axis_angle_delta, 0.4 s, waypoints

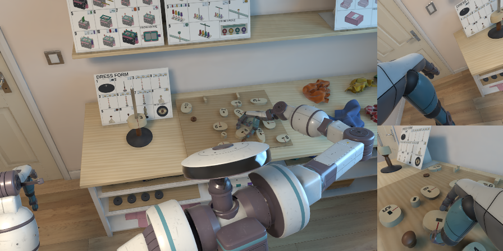R 682 -458 831, -12 56 -82, 96 27 4, 36, tips 22 17 153, 22 93 154, 9 54 84. L 503 597 1106, 0 0 -100, -100 0 0, 119, tips 22 14 152, 30 -130 154, 6 -130 154. Base. Camera -305 301 2150, 63 -27 -73, -38 -92 1

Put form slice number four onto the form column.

right position: 0.0 0.0 0.8; gripper: 2.1; thumb: 0.1 1.8 -0.2; index: 0.2 -1.7 -0.3; middle: 0.0 0.0 -0.5
left position: 0.0 0.0 0.0
base: 0.0 0.0 0.0
